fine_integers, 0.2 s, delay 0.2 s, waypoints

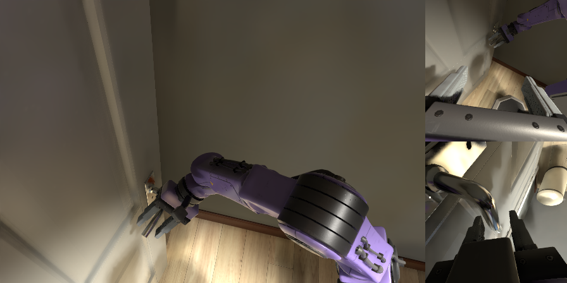R 518 -269 1015, 55 47 -69, -82 16 -55, 46. L 397 56 1331, 23 -72 -66, -94 -33 3, 94. Camera 387 -11 1784, 4 -58 -82, -97 -20 10
51800,-26874,101528,-16396,16537,-729,4565,39659,5570,133073,20311,-14234,8943,9400

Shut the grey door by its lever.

51766,-26900,101588,-16306,16649,-660,565,39641,5550,133080,20312,-14236,8942,9400
